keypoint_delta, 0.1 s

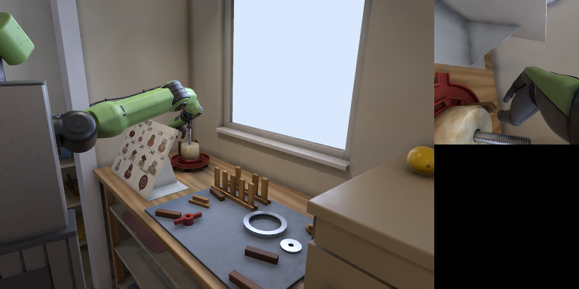R -195 372 1406, 8 83 56, -97 -6 22, 10, tips 16 28 124, 16 61 125, 7 45 63, -10 43 55. Camera 529, 0 28 96, 100 0 0

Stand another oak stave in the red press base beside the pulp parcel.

R483457504493506493484504492t499499500i499505500m500499506r500497507
